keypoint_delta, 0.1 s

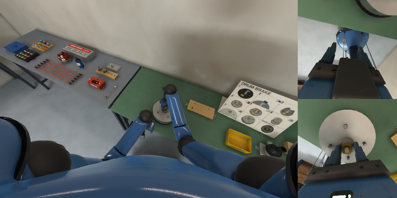R 128 763 402, 0 100 -1, 91 0 42, 42. L -15 792 245, 0 100 0, 91 0 -42, 68. Base. Camera 1747, 0 85 53, 100 0 0

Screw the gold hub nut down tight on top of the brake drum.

R500500500503499495497499505 L500500500 B500500500
